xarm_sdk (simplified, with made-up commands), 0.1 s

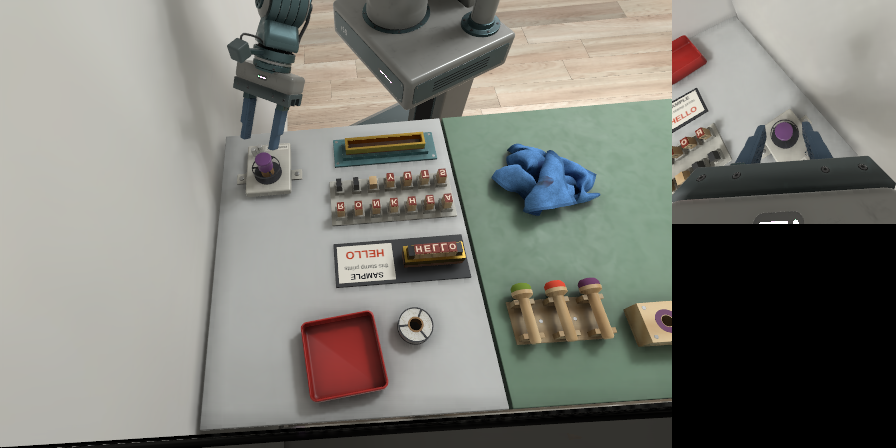R 519 244 111, 53 35 -77, 55 -84 0, 50. Base. Camera 600 735 660, -18 -43 -89, -87 49 -6
arm.set_servo_cartesian([519.4, 243.8, 110.7, -179.9, -39.3, 33.0])
arm.set_gripper_position(384)
base.move(0.0, 0.0, 0.0)

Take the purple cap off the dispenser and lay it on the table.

arm.set_servo_cartesian([528.3, 250.5, 92.0, -180.0, -39.3, 33.2])
arm.set_gripper_position(378)
base.move(-0.2, 0.0, 0.0)
